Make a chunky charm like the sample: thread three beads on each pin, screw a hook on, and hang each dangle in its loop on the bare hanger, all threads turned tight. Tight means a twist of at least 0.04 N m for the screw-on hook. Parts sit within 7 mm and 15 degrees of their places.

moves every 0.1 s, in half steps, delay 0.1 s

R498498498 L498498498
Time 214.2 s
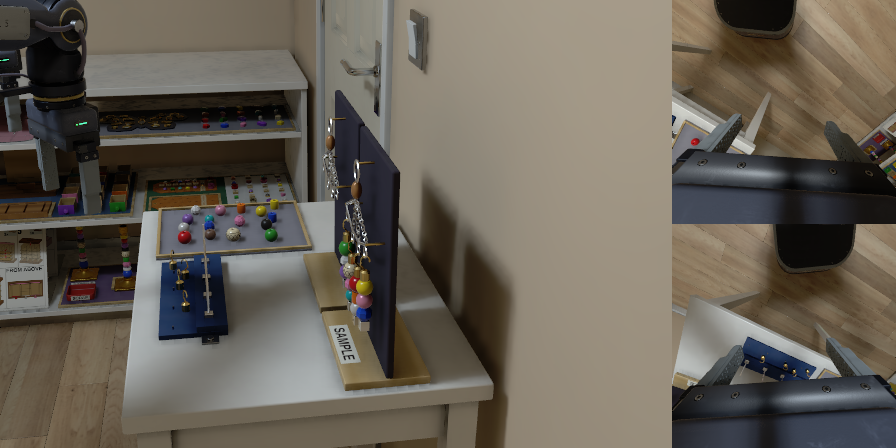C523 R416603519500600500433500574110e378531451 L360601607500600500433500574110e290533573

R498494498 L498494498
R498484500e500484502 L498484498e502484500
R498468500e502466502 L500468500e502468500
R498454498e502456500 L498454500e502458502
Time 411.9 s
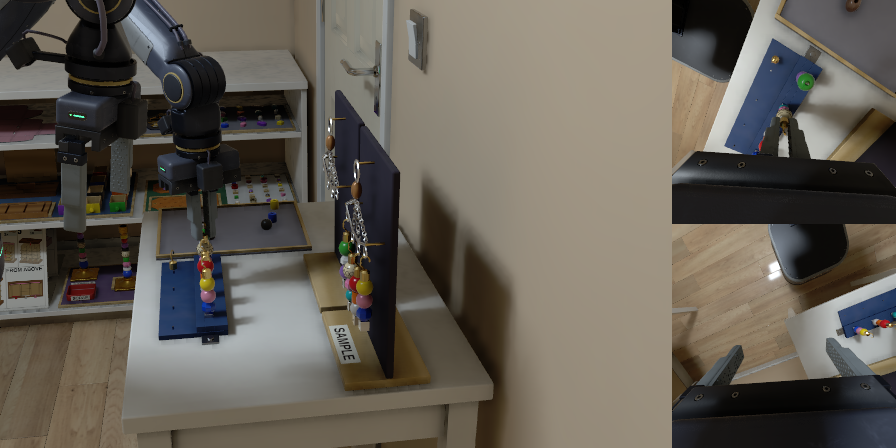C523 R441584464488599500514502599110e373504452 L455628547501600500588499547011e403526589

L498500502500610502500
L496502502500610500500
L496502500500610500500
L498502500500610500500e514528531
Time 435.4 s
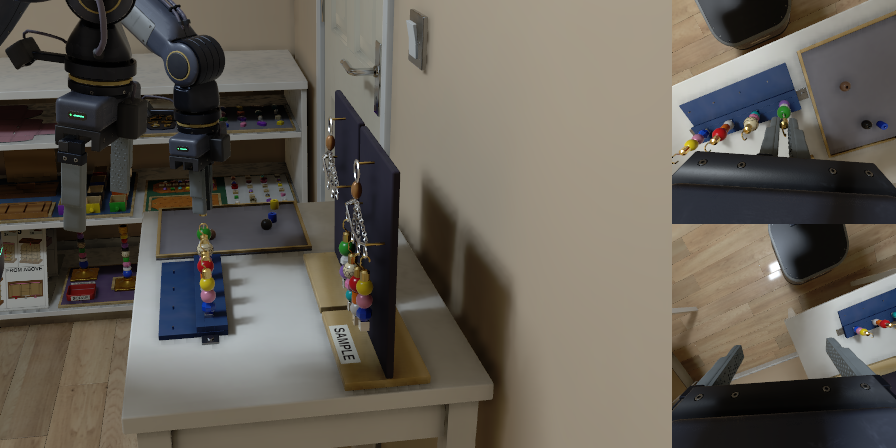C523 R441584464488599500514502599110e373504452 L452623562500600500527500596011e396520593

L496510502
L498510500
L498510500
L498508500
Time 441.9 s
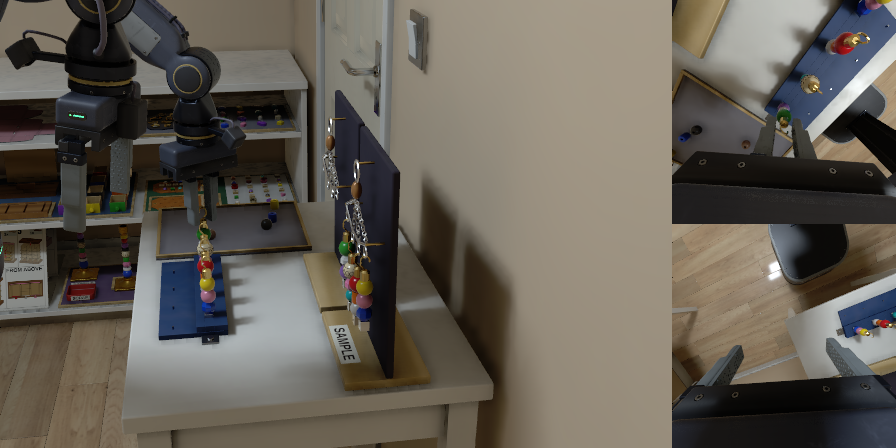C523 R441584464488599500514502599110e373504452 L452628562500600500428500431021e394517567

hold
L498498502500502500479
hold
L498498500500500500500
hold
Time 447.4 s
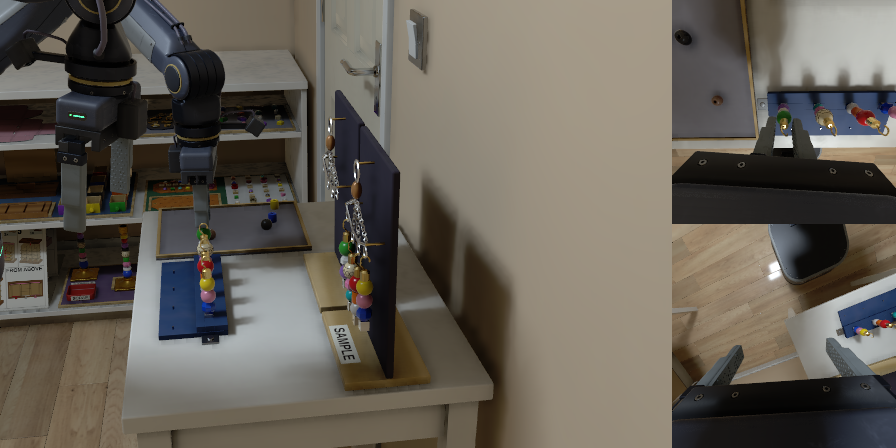C523 R441584464488599500514502599110e373504452 L452628562500600500513500401021e403536613

L496498500500392500500
L498498500502390500500
L498498500502390500500
L498498500500390500500
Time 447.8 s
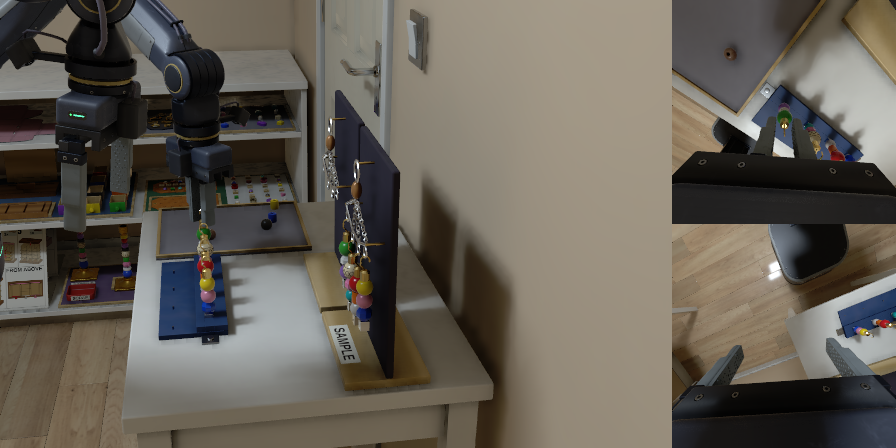C523 R441584464488599500514502599110e373504452 L452628562500600500577500436021e402531608

L498498502500390500500e495484480
L498500502500390500500
L498500500500390500500
L498498500500390500500
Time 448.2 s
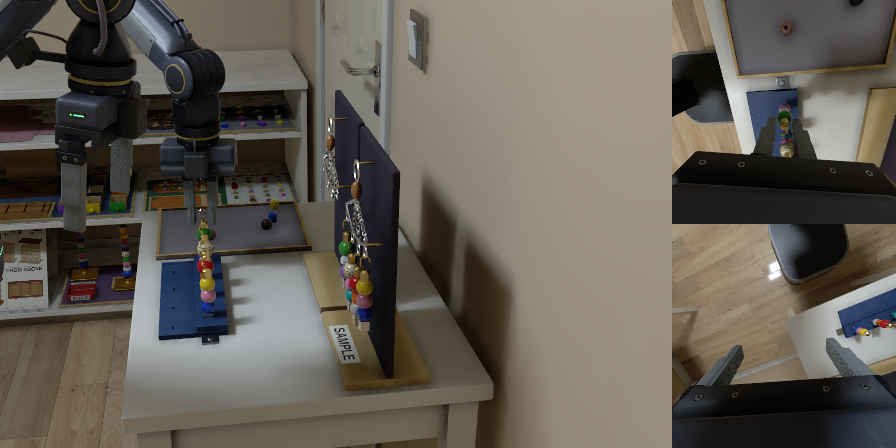C523 R441584464488599500514502599110e373504452 L452628562500600500599500511021e400527603

L498498500500390500500
L498498500502390500500
L498498500502390500500
L498498500500390498500
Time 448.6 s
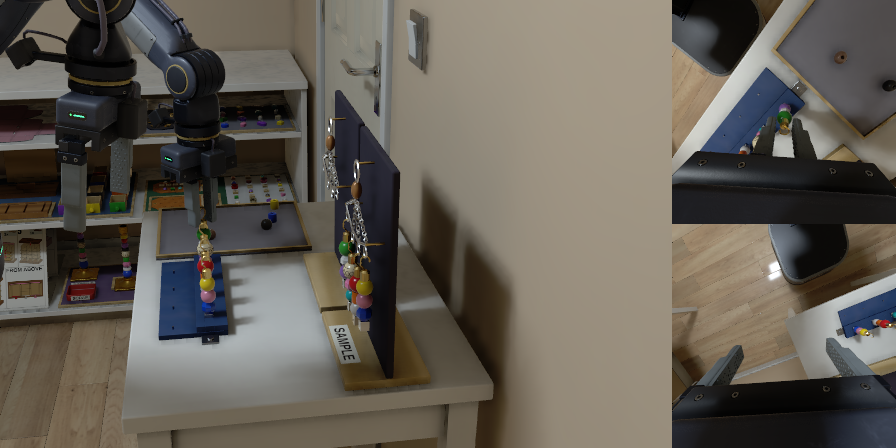C523 R441584464488599500514502599110e373504452 L452628562500600500561500579021e399523596

L498500502500390498500
L498500502500392500500
L498498502500390500500e498492474
L498498500500392500500
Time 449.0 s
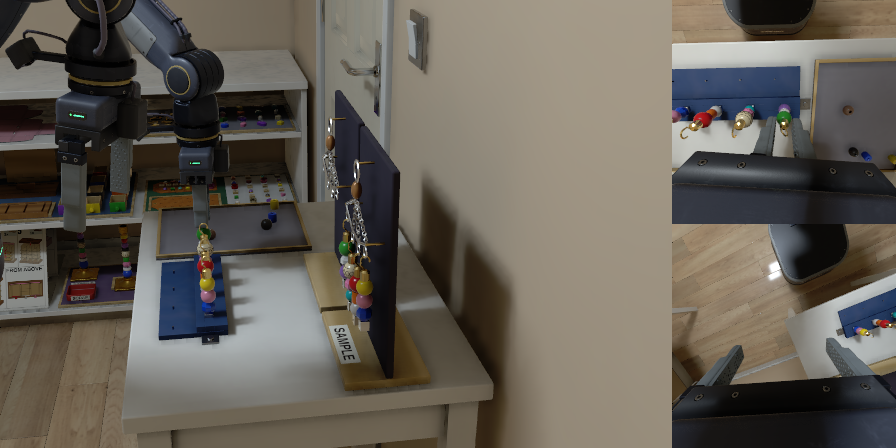C523 R441584464488599500514502599110e373504452 L452628562500600500484500599021e397520589

L498498502500392500500
L498498500500390500500
L498498500500392500500
L498500500500392500500
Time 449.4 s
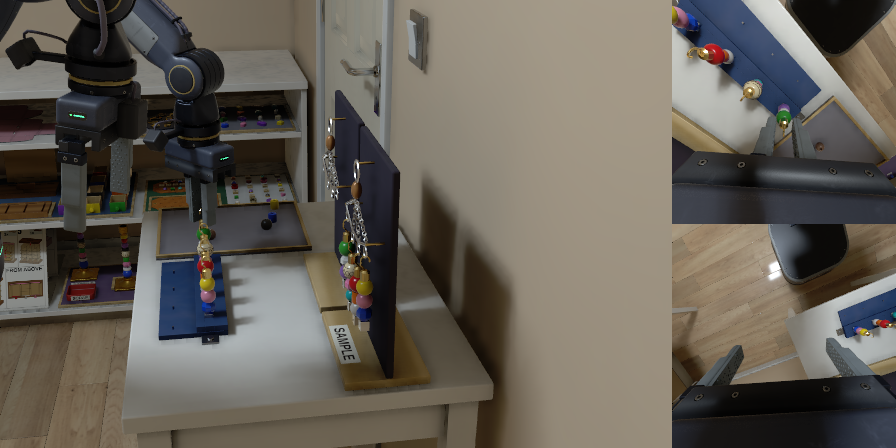C523 R441584464488599500514502599110e373504452 L452628562500600500418500557021e396518582

L498500502500390498500
L498500502502396498500
L498498502500414500500
L498498500500436500500
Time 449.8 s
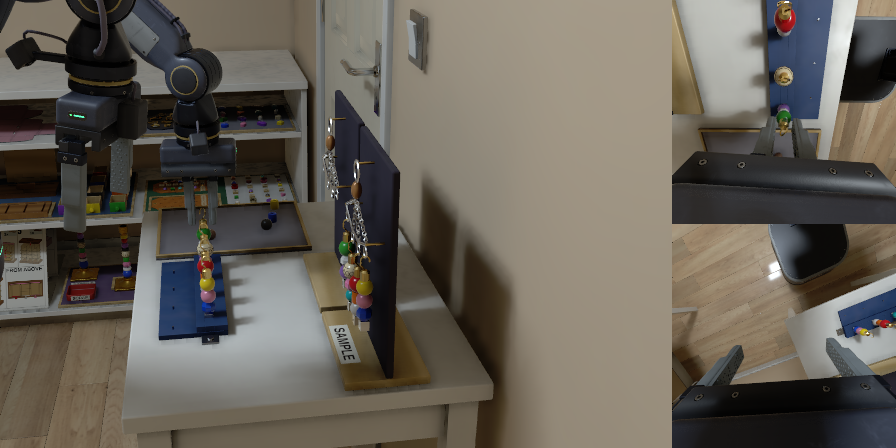C523 R441584464488599500514502599110e373504452 L452628562500600500402500482021e395517573

L498498502500466500500
hold
hold
L498500500500502500479
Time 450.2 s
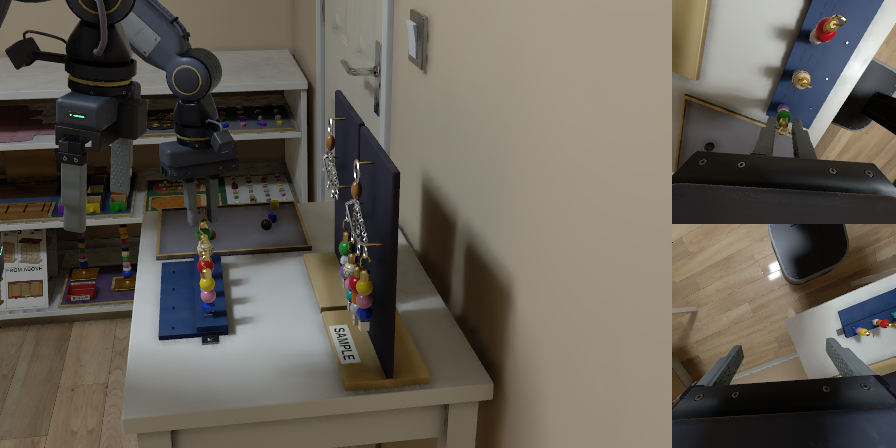C523 R441584464488599500514502599110e373504452 L452628562500600500412500453021e394517570

hold
hold
L498498502
hold
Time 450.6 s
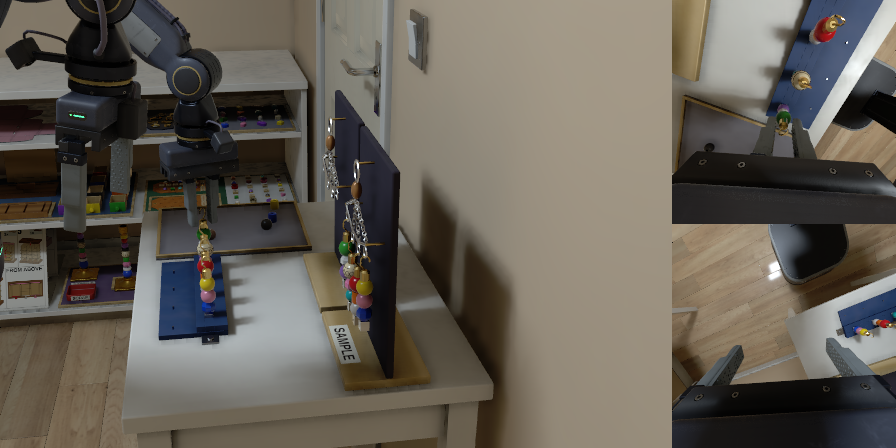C523 R441584464488599500514502599110e373504452 L452628561500600500411500454021e394517570

hold
hold
hold
L498498502500522500500
L498498502500548500500
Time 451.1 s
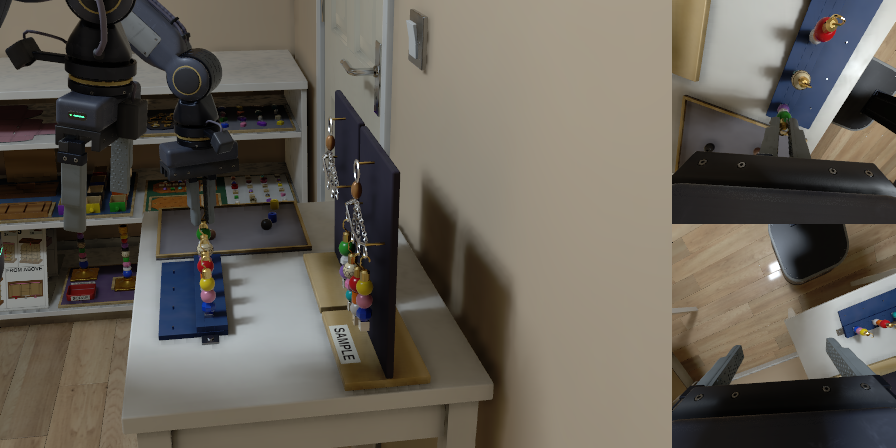C523 R441584464488599500514502599110e373504452 L452628562500600500411500454011e394517570

L498498502500576500500
L498498500500598500500
L498498502500606500500
L498498502500608500500
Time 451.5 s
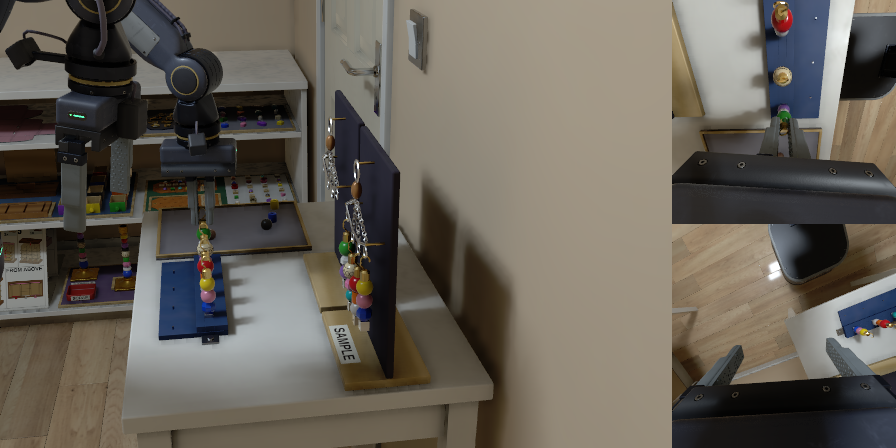C523 R441584464488599500514502599110e373504452 L452628562500600500400500504011e395517575

L498498502500610500500e509510547
L498498500500610500500
L498498500498608500500
L498498500500608500500
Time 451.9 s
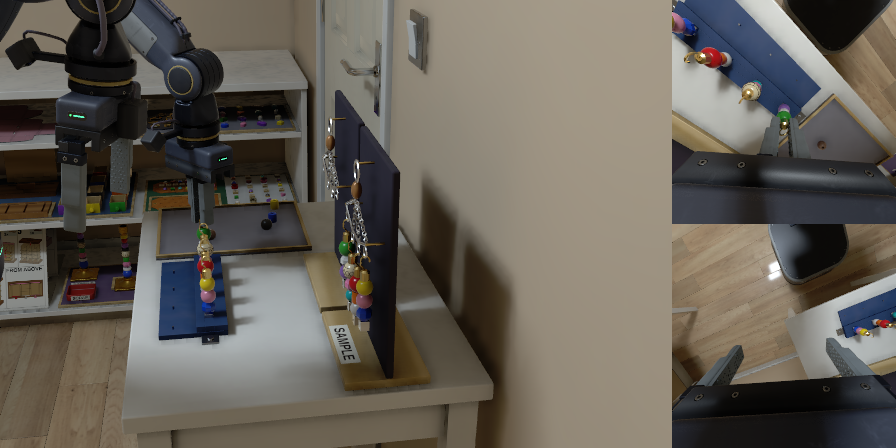C523 R441584464488599500514502599110e373504452 L452628562500600500434500575011e397519585

L498500500500608500500
L498500500500606502500
L498498502498608502500
L498498502498608500500
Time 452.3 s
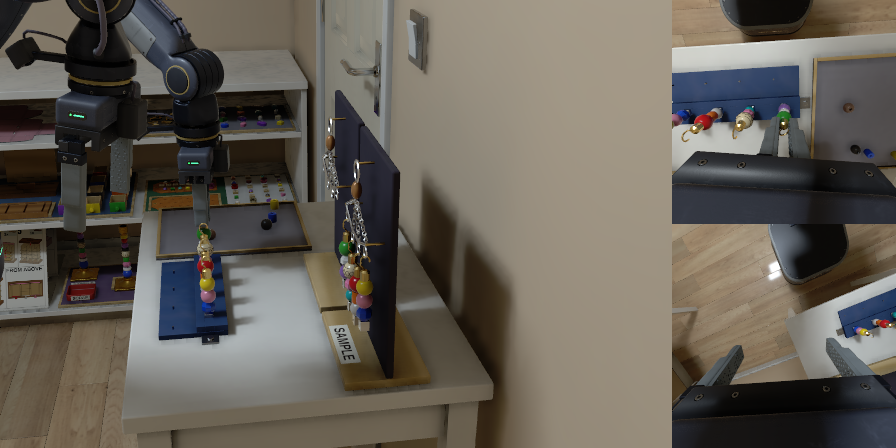C523 R441584464488599500514502599110e373504452 L452628562500600501508499600011e398521592

L496498500500610500500
L498500500500610500500
L498500500500608500500
L498500500500608500500
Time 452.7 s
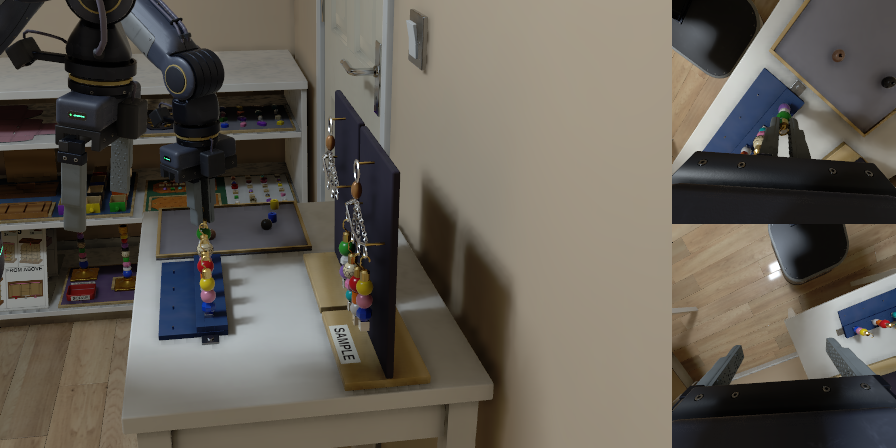C523 R441584464488599500514502599110e373504452 L452628562500600500577500563011e399524598

L498498500500610500500
L498498500500608502500
L498498500500610502500
L498500500498610500500e508526533
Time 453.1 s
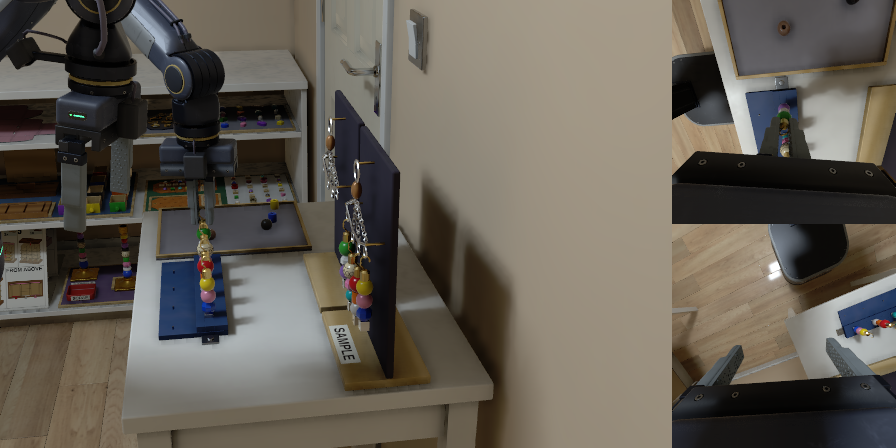C523 R441584464488599500514502599110e373504452 L452628562500600501599500489011e401528604

L496500502498608500500
L496500502498610500500
L498498500500608500500
L498498500500604500500
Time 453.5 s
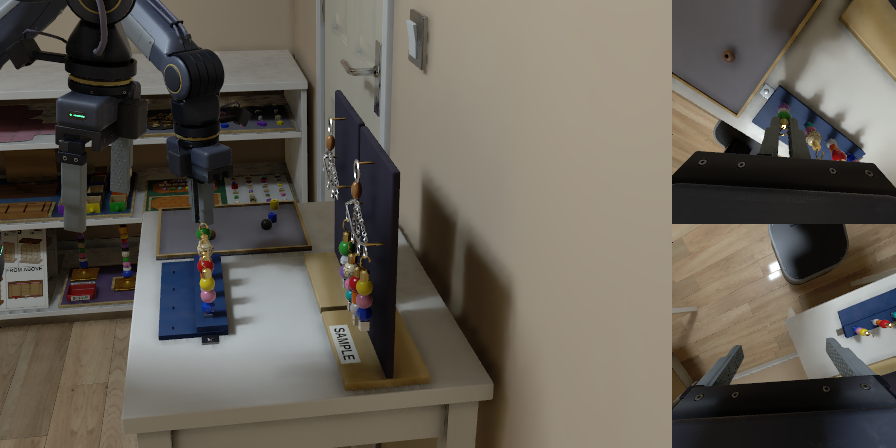C523 R441584464488599500514502599110e373504452 L452628562500600500560500420011e402533610

L498498500500586502500
L498500500500564500510
L498500500500534500500
hold
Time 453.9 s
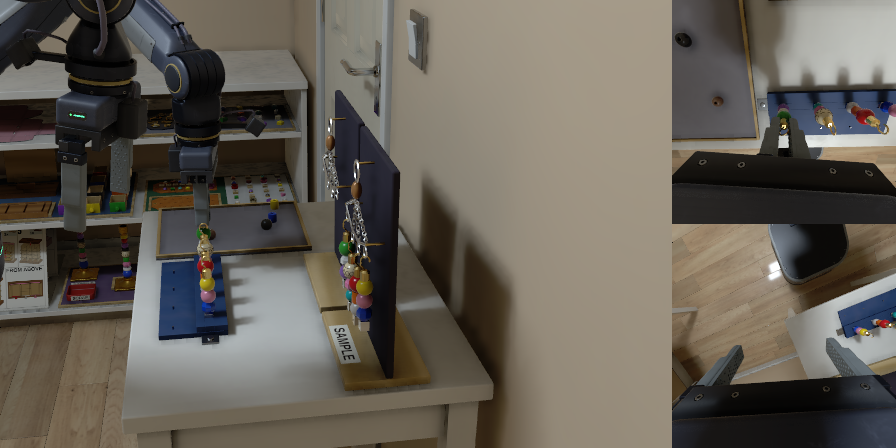C523 R441584464488599500514502599110e373504452 L452628562500600500501500400011e403537613

hold
hold
hold
L498498502500496500500
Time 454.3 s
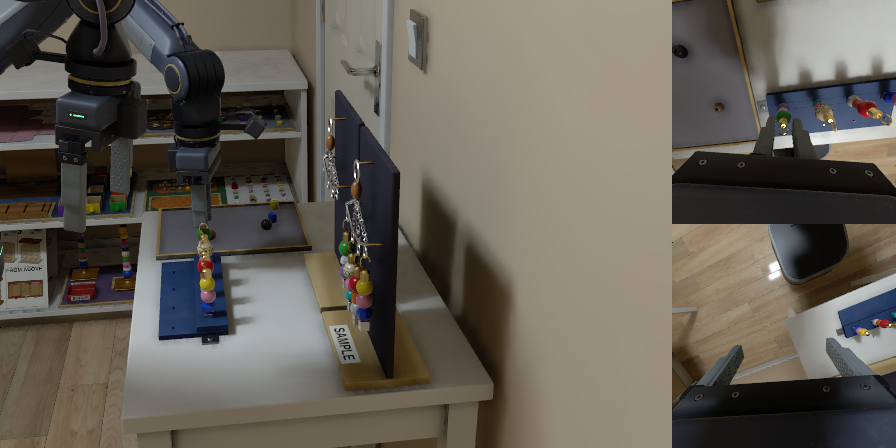C523 R441584464488599500514502599110e373504452 L452628562500600500496500400021e403537613

L498498502500478500500
L498498500500454500500e498496496
L498498500500424500500
L498498500500402500500
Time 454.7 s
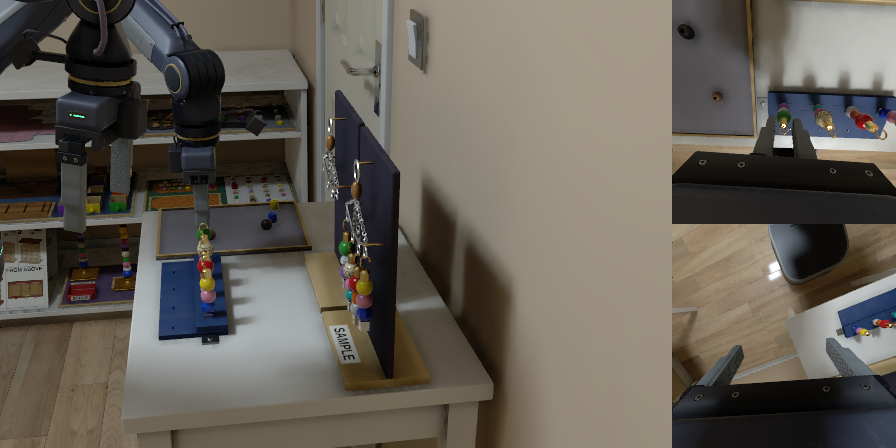C523 R441584464488599500514502599110e373504452 L452628562500600500519500402021e403536613

L498498500500392498500
L498498500500392500500
L498498500500390500500
L498500500500390500500
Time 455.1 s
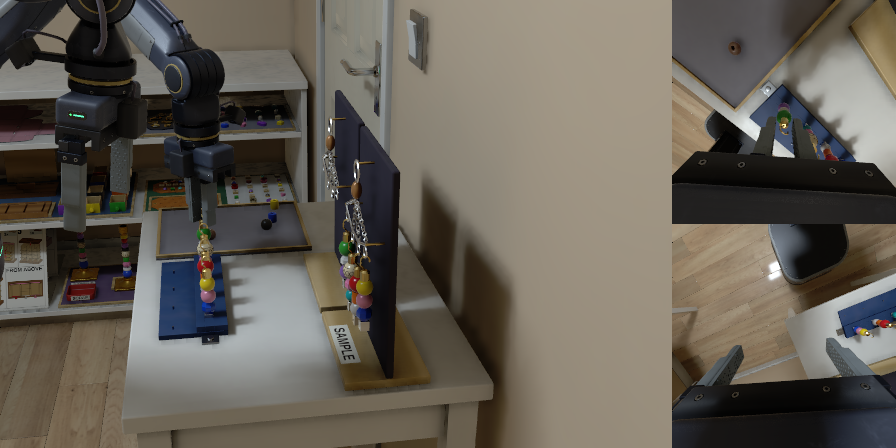C523 R441584464488599500514502599110e373504452 L452628562500600500583500445021e402532608

L498500500500392500500
L498498502502390500500e497484478
L498498502502392500500
L498498502500390500500
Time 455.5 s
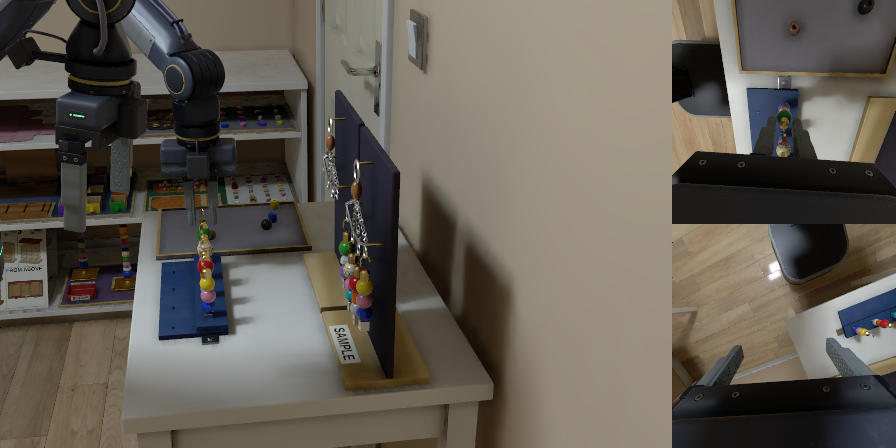C523 R441584464488599500514502599110e373504452 L452628562500600500598500522021e400527603

L498498500500392500500
L498498500500390500500
L498498500500392500500
L498498500500392500500
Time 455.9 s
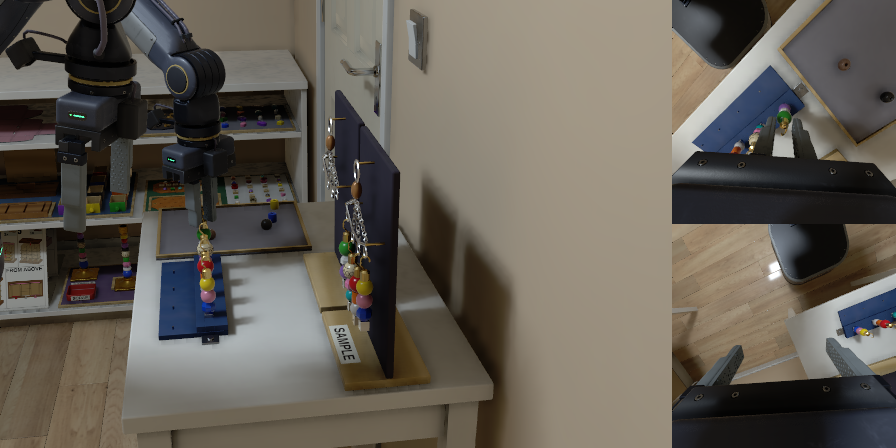C523 R441584464488599500514502599110e373504452 L452628562500600500552500585021e399524597

L498498500500390500500
L498500500500390498500
L498500502502392500500
L498498502500392500500
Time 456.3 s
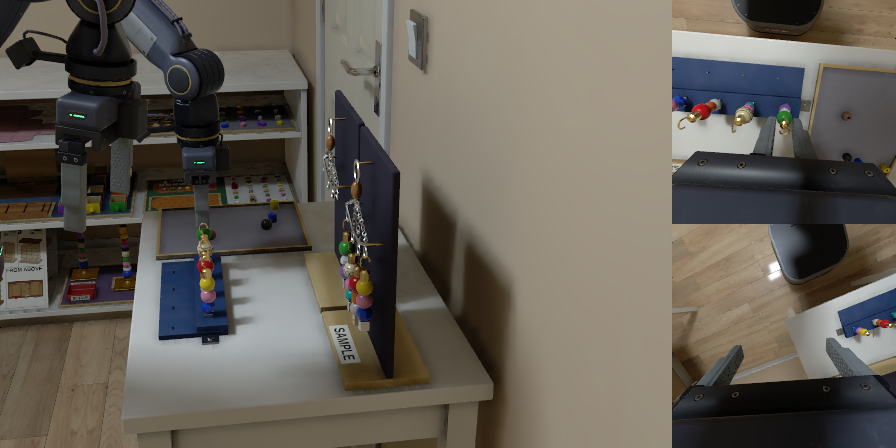C523 R441584464488599500514502599110e373504452 L452628562500600500474500597021e398520590

L498498500500392500500
L496498500500392500500
L498498500500390500500e496494468
L498500502500390500500
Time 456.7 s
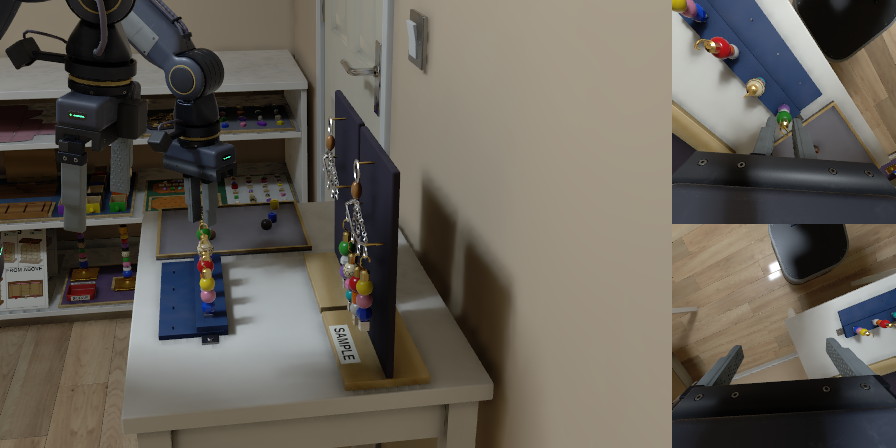C523 R441584464488599500514502599110e373504452 L452628561500600500413500549021e396518582

L498500502502390500500
L498498500502396500500
L498498500500414498500
L498500502500438498500
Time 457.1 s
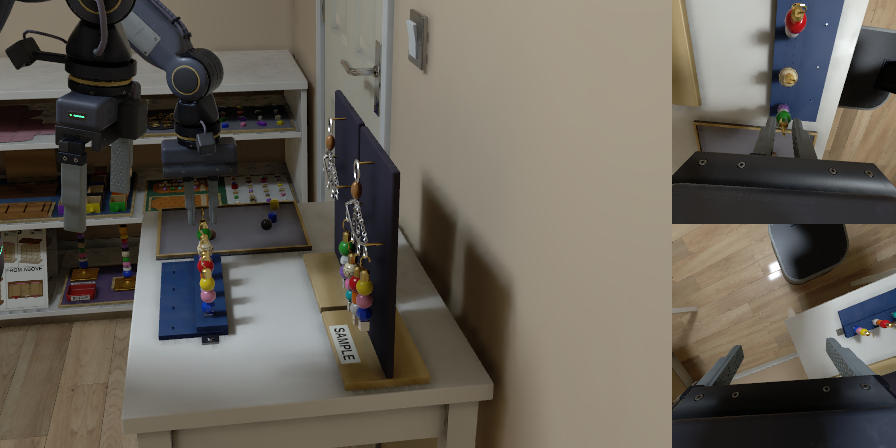C523 R441584464488599500514502599110e373504452 L452628561500600500404500473021e395517574

L498500502500466500500
hold
L498498502
L498498502500502500479
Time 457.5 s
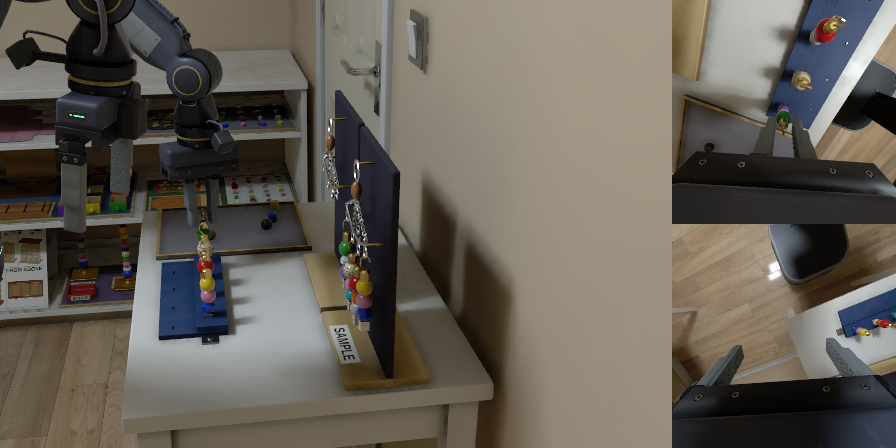C523 R441584464488599500514502599110e373504452 L452628561500600500412500453021e395517570

hold
hold
hold
hold
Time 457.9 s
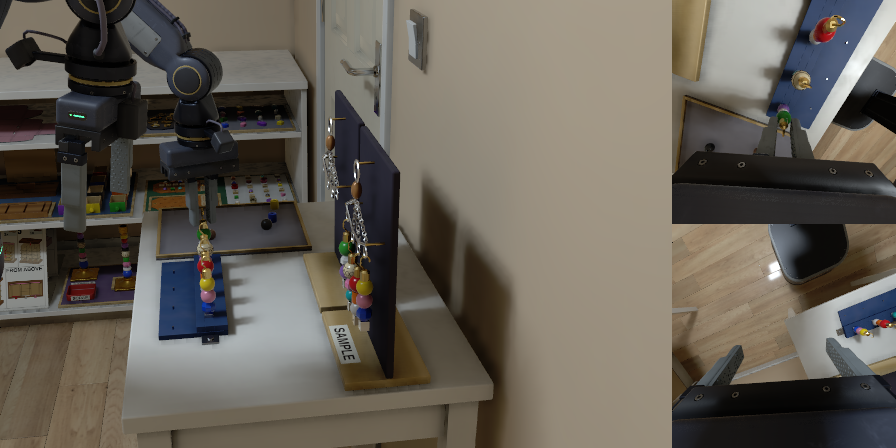C523 R441584464488599500514502599110e373504452 L452628562500600500411500454012e395517571

hold
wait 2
L498498502500522500500
L498498502500548500500
L498500502500576500500
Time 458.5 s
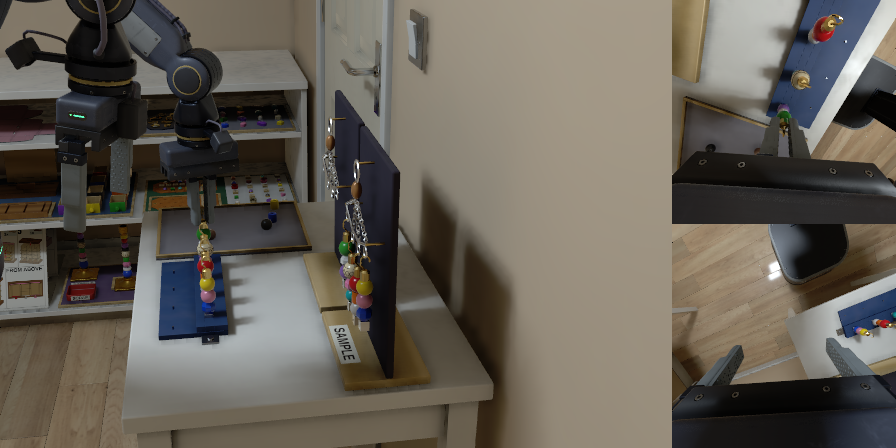C523 R441584464488599500514502599110e373504452 L452628562500600500409500459011e395517571

L498500500500596500500
L498500500498606500500
L498500502498608500500e507508547
L498500502500610500500
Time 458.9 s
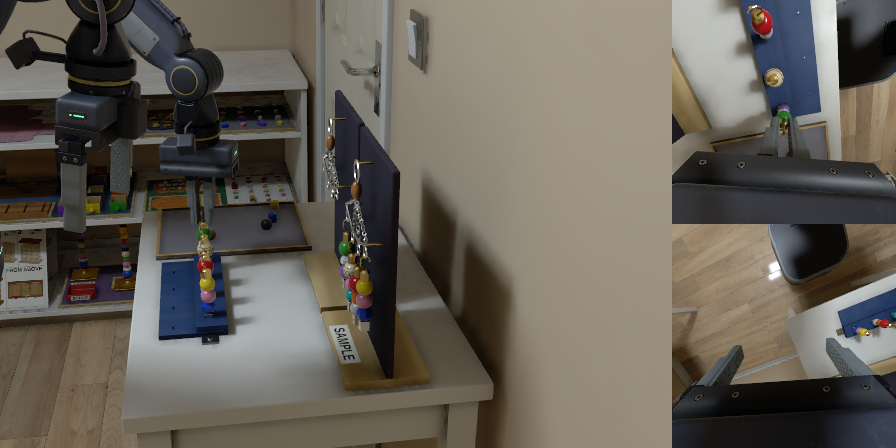C523 R441584464488599500514502599110e373504452 L452628561500600500402500522011e396518578

L498500500500610500500
L498500500500610500500
L498500502498608500500
L498500500498610500500
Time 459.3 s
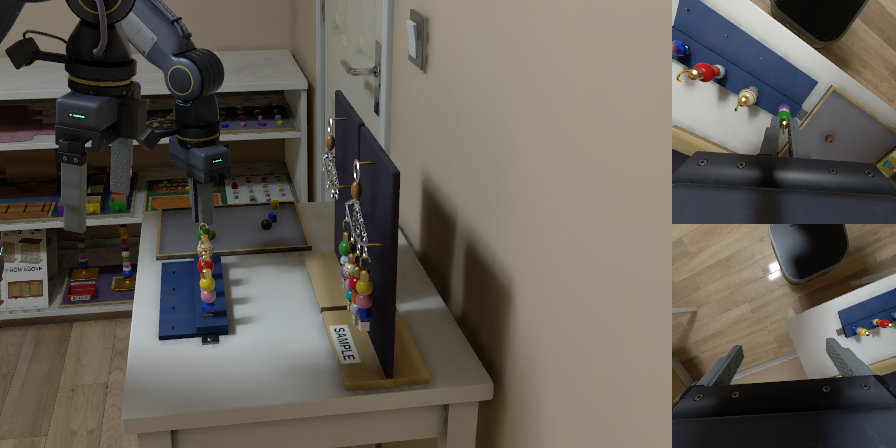C523 R441584464488599500514502599110e373504452 L452628562500600501448499585011e397519586

L498500500500608500500
L498500500500608500500
L498500500500608500500
L498500500498608500500
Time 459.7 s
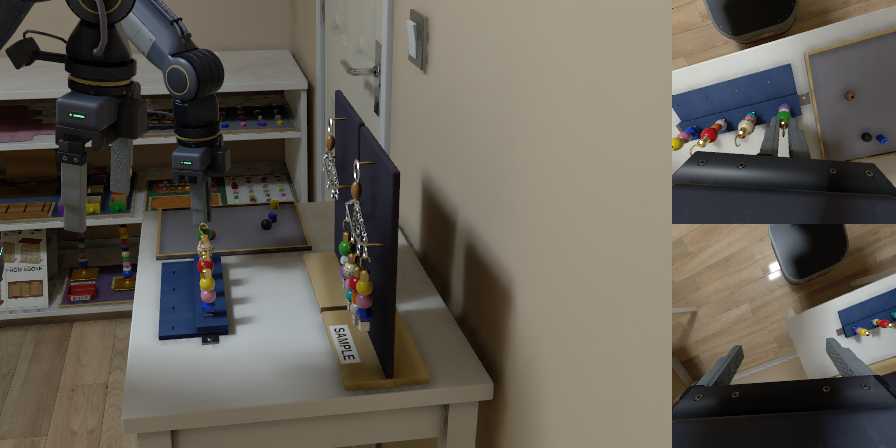C523 R441584464488599500514502599110e373504452 L452628562500600501526500596011e398522593

L498500500498608500500e510522537
L498500500500608502500
L498500500500610500500
L498500500500608500500
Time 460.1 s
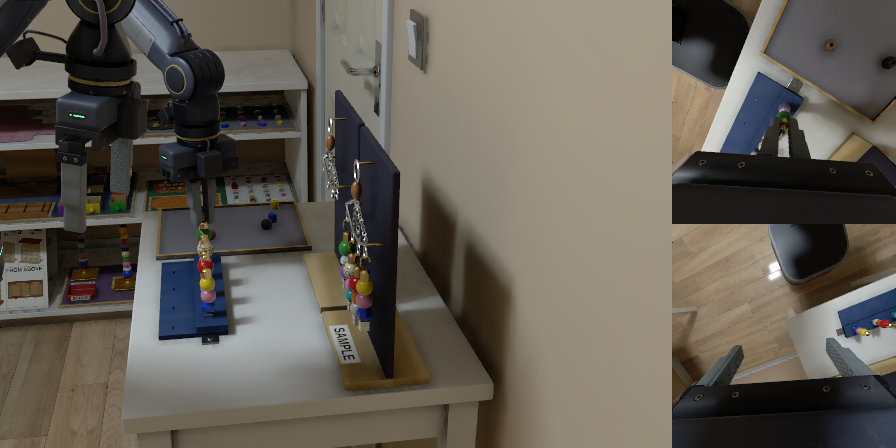C523 R441584465488599500514502599110e373504452 L452628562500600500587500549011e400526600

L496500502500608500500
L498500502500608500500
L498500500500608500500
L498500500500610502500
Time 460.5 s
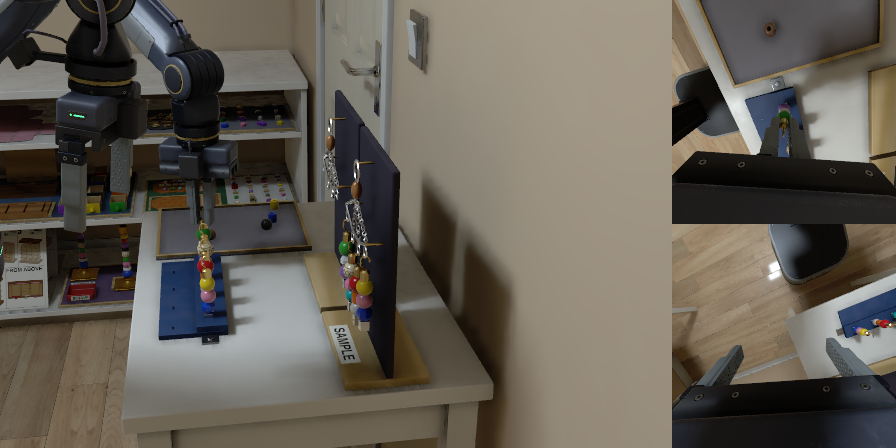C523 R441584464488599500514502599110e373504452 L452628562500600500596500472011e401529606

L498500500500606500500
L498500500498596500500e508526527
L498500500498580500500
L498500502500562500500
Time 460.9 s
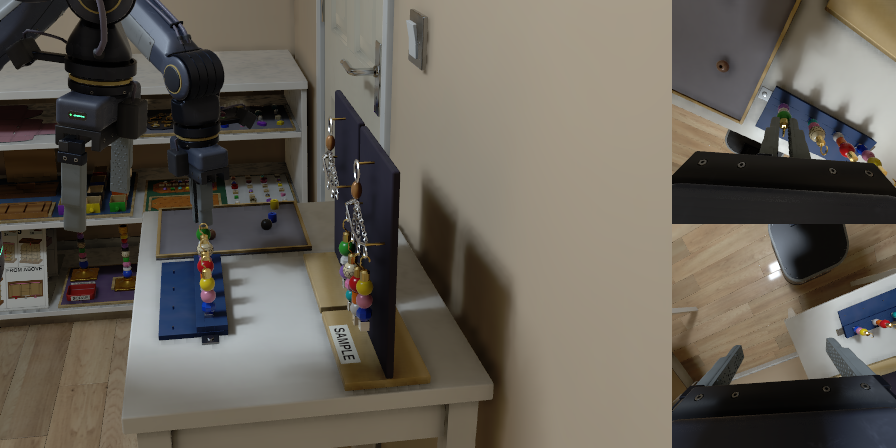C523 R441584464488599500514502599110e373504452 L452628562500600500549500413011e403534611

L498500500500548500500
L498500500500530500500
L498500500500516500500
L498500500500508500500
